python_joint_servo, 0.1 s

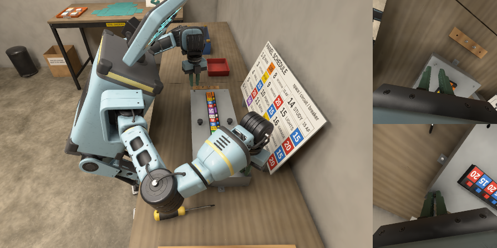R joints 114 82 -63 102 92 -107 166, 441 -501 935, 1 0 -100, -56 83 -1, 8. L joints 132 17 -74 110 105 -104 -168, 398 25 976, -1 1 -100, 99 11 -1, 20. Torso joints 313. Base. Camera 160 -884 1565, 15 72 -68, 97 -23 -2
right.servo_j([1.986, 1.424, -1.093, 1.788, 1.613, -1.872, 2.905])
right.gripper.move(0.008)
left.servo_j([2.300, 0.295, -1.299, 1.920, 1.827, -1.819, -2.928])
left.gripper.move(0.020)
torso.move(0.313)
base.move(0.000, 0.000, 0.000)

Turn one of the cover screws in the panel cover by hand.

right.servo_j([1.984, 1.423, -1.094, 1.788, 1.612, -1.869, 2.898])
right.gripper.move(0.020)
